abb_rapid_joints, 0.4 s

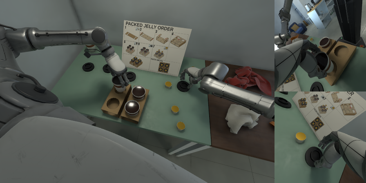R joints 62 36 -83 93 44 -41 41, 673 -16 50, 0 0 -100, 71 70 0, 56, tips 13 15 134, 25 87 136, 7 87 135, -11 43 72. L joints 28 81 -39 125 111 -65 -66, 430 320 139, 0 0 -100, 26 97 0, 68, tips 12 -8 134, 26 -92 135, 7 -94 135, -12 -46 60. Torso joints 781. Base. Head 28 57. Camera 118 35 666, 48 26 -84, 47 -88 0
T_ROB_R: MoveAbsJ [61.7,36.4,-83.2,92.9,43.9,-40.6,41.1], vmax, fine, tool0;
T_ROB_R: g_MoveTo 55.6;
T_ROB_R: Set_thumb [12.7,15.0,134.0];
T_ROB_R: Set_index [25.3,87.0,135.6];
T_ROB_R: Set_middle [6.8,86.5,134.9];
T_ROB_R: Set_ring [-10.6,43.4,71.9];
T_ROB_L: MoveAbsJ [28.2,81.0,-39.0,125.0,111.2,-65.4,-65.6], vmax, fine, tool0;
T_ROB_L: g_MoveTo 68.1;
T_ROB_L: Set_thumb [11.7,-8.5,134.2];
T_ROB_L: Set_index [25.7,-91.9,135.4];
T_ROB_L: Set_middle [6.9,-93.6,135.2];
T_ROB_L: Set_ring [-11.6,-46.3,60.3];
Set_torso [781.0];
Set_base [0.0,0.0,0.0];
Set_head [28.3,57.0];

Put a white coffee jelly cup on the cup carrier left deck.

T_ROB_R: g_MoveTo 55.2;
T_ROB_R: Set_thumb [12.6,15.2,134.0];
T_ROB_R: Set_index [25.4,87.1,135.6];
T_ROB_R: Set_middle [6.8,86.6,134.9];
T_ROB_R: Set_ring [-10.6,44.2,71.4];
T_ROB_L: MoveAbsJ [27.2,80.1,-39.7,124.3,109.9,-64.8,-66.4], vmax, fine, tool0;
T_ROB_L: g_MoveTo 52.8;
T_ROB_L: Set_thumb [11.7,-20.0,133.2];
T_ROB_L: Set_index [24.6,-85.9,135.4];
T_ROB_L: Set_middle [6.9,-88.2,134.4];
Set_base [0.2,0.3,0.0];
